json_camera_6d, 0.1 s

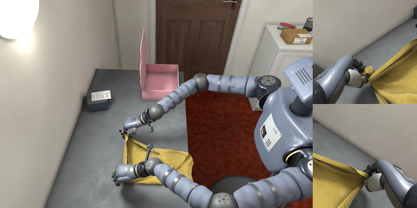R -152 173 1266, -26 75 60, -96 -22 -15, 0, tips 16 45 121, 21 59 125, 4 57 124, -12 55 122, -28 57 109. L -157 333 1105, -25 60 76, 97 21 15, 0, tips 16 -43 122, 20 -59 125, 4 -57 125, -13 -53 122, -28 -55 109. Base. Camera 1879, 1 -71 -70
{"right": {"position": [-0.152, 0.173, 1.266], "rotation": [-0.021, 0.622, -0.783, -0.964, -0.219, -0.148], "gripper": 0.000, "thumb": [0.016, 0.045, 0.121], "index": [0.021, 0.059, 0.125], "middle": [0.004, 0.057, 0.124], "ring": [-0.012, 0.055, 0.122], "little": [-0.028, 0.057, 0.109]}, "left": {"position": [-0.157, 0.333, 1.105], "rotation": [0.068, -0.771, 0.633, 0.965, 0.212, 0.154], "gripper": 0.000, "thumb": [0.016, -0.043, 0.122], "index": [0.020, -0.059, 0.125], "middle": [0.004, -0.057, 0.125], "ring": [-0.013, -0.053, 0.122], "little": [-0.028, -0.055, 0.109]}, "base": [0.000, 0.000, 0.000]}

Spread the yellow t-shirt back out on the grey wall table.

{"right": {"position": [-0.161, 0.180, 1.277], "rotation": [-0.021, 0.628, -0.778, -0.966, -0.212, -0.145], "gripper": 0.000, "thumb": [0.017, 0.055, 0.117], "index": [0.020, 0.051, 0.122], "middle": [0.004, 0.057, 0.123], "ring": [-0.012, 0.056, 0.122], "little": [-0.028, 0.057, 0.109]}, "left": {"position": [-0.166, 0.341, 1.113], "rotation": [0.067, -0.769, 0.635, 0.966, 0.210, 0.152], "gripper": 0.000, "thumb": [0.017, -0.056, 0.117], "index": [0.020, -0.048, 0.122], "middle": [0.005, -0.054, 0.124], "ring": [-0.013, -0.054, 0.122], "little": [-0.028, -0.055, 0.110]}, "base": [0.000, 0.000, 0.000]}
